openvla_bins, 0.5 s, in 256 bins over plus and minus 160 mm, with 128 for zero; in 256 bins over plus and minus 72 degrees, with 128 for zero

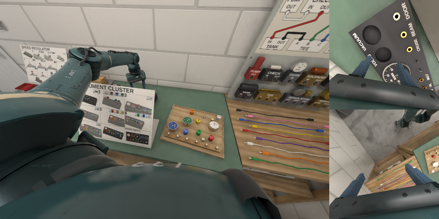R 553 145 37, 0 68 73, -86 -38 35, 110. L -178 -140 777, 0 68 73, -88 35 -33, 68. Base. Head 31 47. Camera 571, 0 -68 -73

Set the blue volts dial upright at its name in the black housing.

128 128 128 128 128 128 255 212 157 103 128 144 144 157 128 128 128 128 128
